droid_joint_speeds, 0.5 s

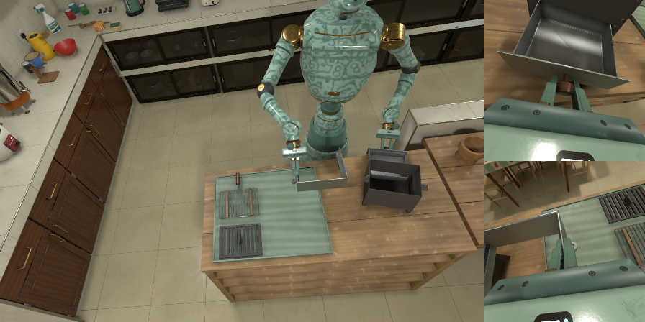R joints 61 26 -64 72 49 -57 -128, 680 -153 244, 72 17 -67, 23 -97 -1, 3. L joints -25 33 -16 105 -19 -27 -115, 349 308 38, 81 -2 -58, -2 -100 1, 27. Torso joints 477. Base. Camera 1459 -81 1443, -55 -23 -80, -20 97 -14

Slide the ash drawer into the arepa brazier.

[0.00, 0.00, 0.00, 0.01, 0.00, 0.00, 0.00, 1.00, 0.47, 0.34, -0.34, -0.08, 0.60, -0.25, -0.06, 0.84, 0.000, 0.000, 0.000, 0.000]
